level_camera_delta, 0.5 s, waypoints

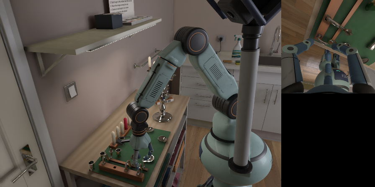R -26 671 708, 2 100 4, 38 -4 92, 43, tips 0 -51 147, 16 10 147, -16 10 147. Base. Camera 775, -2 43 90, 100 4 0

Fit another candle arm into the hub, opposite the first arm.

R496538503499497503501t500500500i500500500m500500501 B500500500
